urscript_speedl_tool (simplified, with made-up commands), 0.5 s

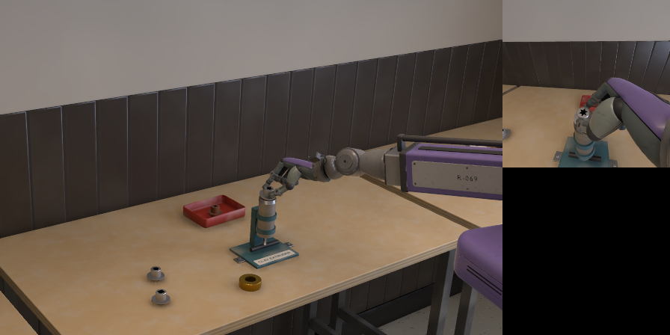R 89 802 1868, -68 72 -13, -43 -24 87, 2, tips 15 31 121, 16 63 122, 7 32 70, -8 28 64, -17 31 56. Base. Camera 986, 2 37 93, 100 -5 0

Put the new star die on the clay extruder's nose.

speedl(in_tool([-0.006, -0.003, 0.005, 0.19, -0.01, 0.17]), a=5)
rq_move(255)
set_thumb([0.000, 0.000, 0.000])
set_index([0.000, 0.000, 0.000])
set_middle([0.000, 0.000, 0.000])
set_ring([0.000, 0.000, 0.000])
set_little([0.000, 0.000, 0.000])
set_base([0.000, 0.000, 0.000])
